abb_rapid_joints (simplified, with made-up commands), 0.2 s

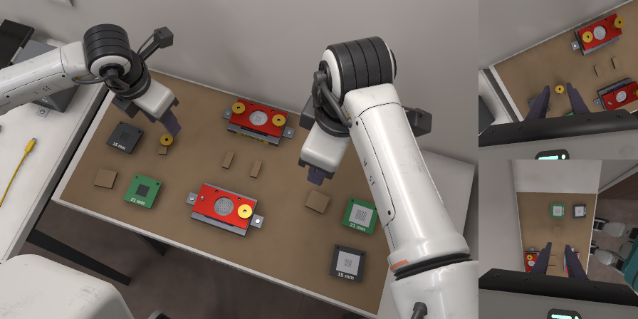R joints 130 5 -125 61 -41 88 129, 526 -57 194, -1 0 -100, -100 -6 1, 35. L joints 89 52 -78 97 -91 95 40, 508 260 67, 12 -6 -99, -9 -99 5, 43. Torso joints 287. Camera 252 -98 844, 31 22 -92, 51 -86 -4
T_ROB_R: MoveAbsJ [129.6,4.6,-124.8,60.7,-41.2,88.1,129.3], v10, fine, tool0;
T_ROB_R: g_MoveTo 34.8;
T_ROB_L: MoveAbsJ [89.4,51.5,-77.7,97.3,-91.4,94.6,40.4], v10, fine, tool0;
T_ROB_L: g_MoveTo 43.1;
Set_torso [287.3];

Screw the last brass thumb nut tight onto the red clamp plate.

T_ROB_R: MoveAbsJ [129.4,4.5,-124.9,59.4,-41.4,88.9,128.5], v30, fine, tool0;
T_ROB_L: MoveAbsJ [89.1,48.5,-79.3,94.6,-90.4,98.1,46.0], v100, fine, tool0;
